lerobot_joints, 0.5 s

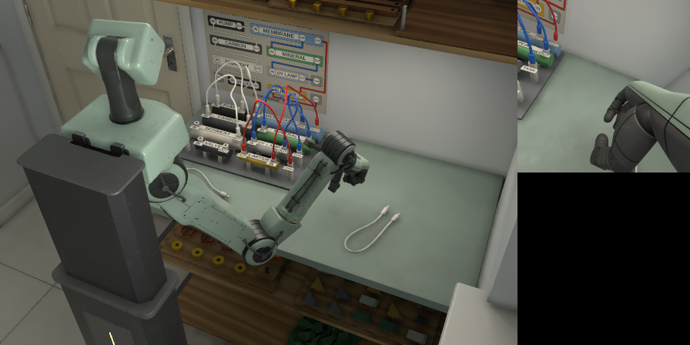R joints 40 27 113 20 -111 -7, 553 -281 115, -3 17 -98, 95 -30 -8, 13, tips 22 34 129, 23 79 130, 8 52 89, -13 48 80. Torso joints 557. Base. Camera -666 -654 1249, 67 36 -65, 44 -90 -4
{"j1.pos": 40.2, "j2.pos": 27.5, "j3.pos": 113.3, "j4.pos": 20.2, "j5.pos": -111.3, "j6.pos": -7.2, "grip.pos": 11, "thumb_x.pos": 22.3, "thumb_y.pos": 33.6, "thumb_z.pos": 128.6, "index_x.pos": 23.1, "index_y.pos": 79.3, "index_z.pos": 130.3, "middle_x.pos": 8.2, "middle_y.pos": 52.4, "middle_z.pos": 89.0, "ring_x.pos": -13.4, "ring_y.pos": 48.5, "ring_z.pos": 79.9, "t1.pos": 556.8, "forward.pos": 0.0, "left.pos": 0.0, "turn_left.pos": 0.0}

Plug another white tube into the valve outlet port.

{"j1.pos": 39.4, "j2.pos": 27.9, "j3.pos": 112.1, "j4.pos": 8.4, "j5.pos": -110.3, "j6.pos": 8.4, "grip.pos": 11, "thumb_x.pos": 22.3, "thumb_y.pos": 33.8, "thumb_z.pos": 128.6, "index_x.pos": 23.0, "index_y.pos": 79.1, "index_z.pos": 130.3, "middle_x.pos": 8.2, "middle_y.pos": 52.5, "middle_z.pos": 89.2, "ring_x.pos": -13.4, "ring_y.pos": 48.5, "ring_z.pos": 79.8, "t1.pos": 556.8, "forward.pos": 0.0, "left.pos": 0.0, "turn_left.pos": 0.0}
